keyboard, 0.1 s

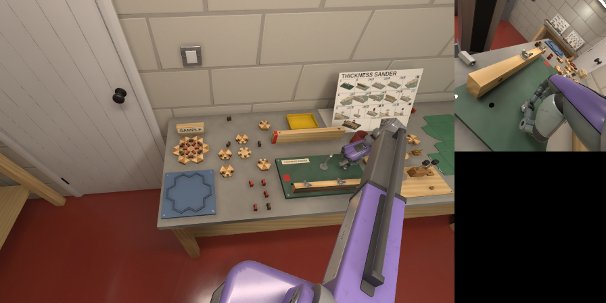R 535 794 521, 0 100 0, -97 0 -25, 0, tips 18 32 104, 18 61 104, 7 33 74, -8 30 67, -18 31 59. Base. Camera 831, 0 80 60, 100 0 0

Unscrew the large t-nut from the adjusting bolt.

> thumb 0 -1 0 ring 0 0 1 little 0 0 2
